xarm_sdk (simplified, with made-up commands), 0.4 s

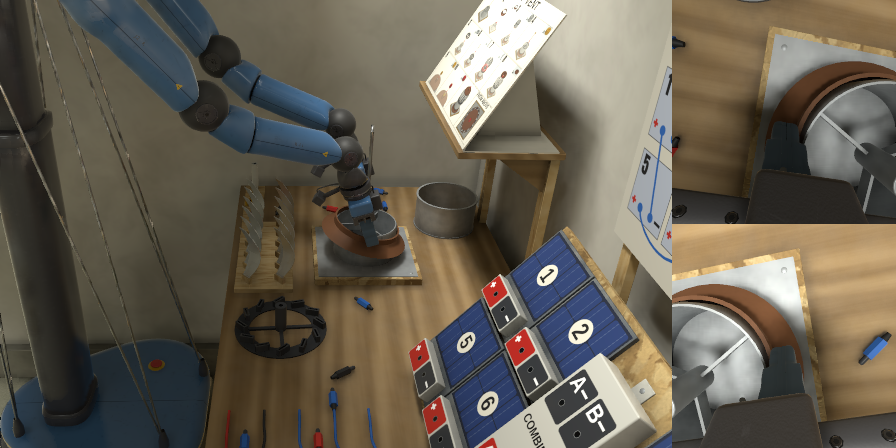R 654 -94 102, 32 0 -95, -1 -100 0, 0. L 657 83 102, 32 1 -95, -1 -100 -1, 0. Base. Camera 448 -1427 893, 8 87 -49, 100 -7 4
right.set_servo_cartesian([654.4, -94.3, 102.0, 179.9, -18.5, -0.5])
right.set_gripper_position(0)
left.set_servo_cartesian([656.9, 83.2, 102.0, -179.4, -18.6, -0.6])
left.set_gripper_position(0)
base.move(0.0, 0.0, 0.0)

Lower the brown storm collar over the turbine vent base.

right.set_servo_cartesian([652.5, -90.8, 113.5, 180.4, -25.8, -0.4])
left.set_servo_cartesian([655.0, 79.7, 113.9, -180.4, -25.9, -0.2])
left.set_gripper_position(45)
